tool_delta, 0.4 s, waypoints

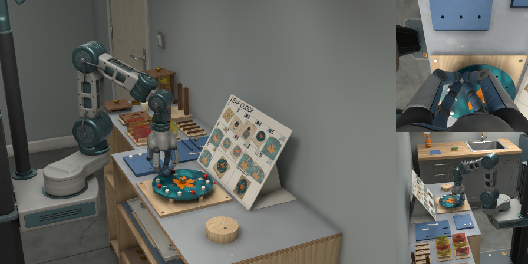R -126 816 1651, 0 100 0, 94 0 -35, 9, tips 0 -14 158, 14 0 157, 0 14 158, -14 0 157. Base. Camera 871, 0 38 93, 100 0 0

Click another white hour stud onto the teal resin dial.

R500500503500500500491t500501499i498500499m500498499r502500499 B500500500
